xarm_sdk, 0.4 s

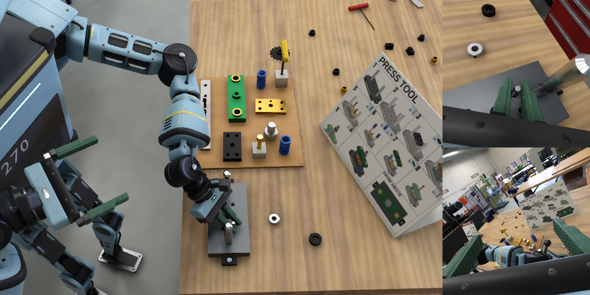R 410 -86 454, 56 83 -9, 77 -55 -33, 110. L 591 76 42, 71 -12 -69, -17 -98 -1, 15. Base. Camera 771 -382 1102, -24 52 -82, 93 38 -3
right.set_servo_cartesian([409.9, -86.4, 454.3, -106.0, -70.2, -18.7])
right.set_gripper_position(850)
left.set_servo_cartesian([591.1, 76.0, 41.7, -179.5, -46.0, -10.4])
left.set_gripper_position(117)
base.move(0.0, 0.0, 0.0)

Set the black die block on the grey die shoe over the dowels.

right.set_servo_cartesian([409.9, -86.4, 454.4, -106.0, -70.2, -18.8])
left.set_servo_cartesian([591.0, 76.3, 45.4, -179.5, -45.8, -10.4])
left.set_gripper_position(155)
base.move(-0.1, 0.2, 0.0)
